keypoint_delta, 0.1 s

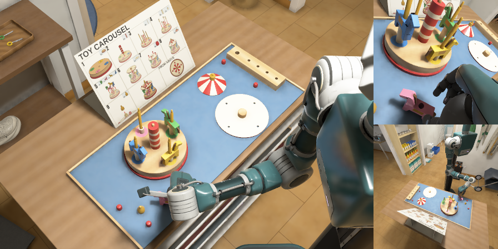R -35 1108 503, -17 99 2, 15 0 99, 20, tips 15 22 124, 15 72 125, 6 43 74, -10 40 66, -21 39 60. Base. Camera 1193, 1 83 56, 100 -1 0

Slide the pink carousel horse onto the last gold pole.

R501525500500499504499499495t500501500i500500500m500500500r500500500l500500500 B500500500
